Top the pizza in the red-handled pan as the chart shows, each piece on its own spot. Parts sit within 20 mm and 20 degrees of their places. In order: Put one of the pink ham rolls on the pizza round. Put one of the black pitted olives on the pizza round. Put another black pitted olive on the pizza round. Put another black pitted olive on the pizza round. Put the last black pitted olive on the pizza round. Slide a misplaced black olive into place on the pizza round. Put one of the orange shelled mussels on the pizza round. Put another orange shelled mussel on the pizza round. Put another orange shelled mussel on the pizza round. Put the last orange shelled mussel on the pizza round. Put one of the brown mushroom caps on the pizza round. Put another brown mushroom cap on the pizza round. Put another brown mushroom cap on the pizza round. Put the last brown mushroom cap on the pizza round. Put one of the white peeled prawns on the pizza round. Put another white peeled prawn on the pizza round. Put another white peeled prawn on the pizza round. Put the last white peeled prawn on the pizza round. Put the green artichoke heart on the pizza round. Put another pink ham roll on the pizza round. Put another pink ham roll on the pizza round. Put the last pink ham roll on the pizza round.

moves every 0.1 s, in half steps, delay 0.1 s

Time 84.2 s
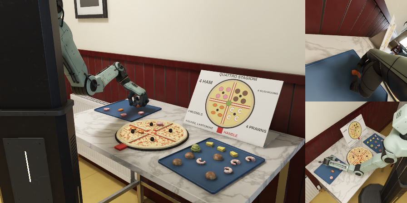C517 R477625630500600500597500474006t522537629i524571630m508553579r486549571e419572552

R500490502t501506497m500501497r500501497
Ri501495498
hold
Rm500501499r500502499
R500500496
R497496486500496500500
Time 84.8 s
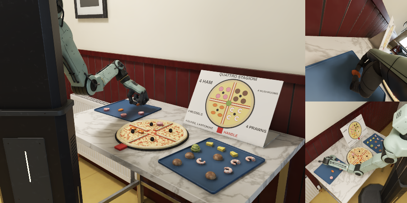C517 R477624630500600500597500474007t522537629i524571630m508554576r486551568e420572552

R497492472500488500500
R493488452500480500500
R491486434500474500500
R490488422500468500500
R489494412500462500500
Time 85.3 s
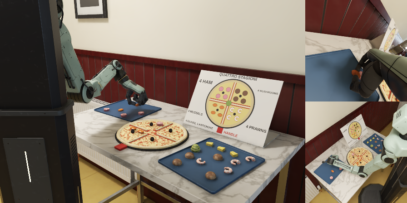C517 R476621620500600500599500488007t522537629i524571630m508554576r486552568e416579539

R489498406500460500500
R489500400500458500500
R486500395500456500500
R486500391500454500500
R486500395500456500500
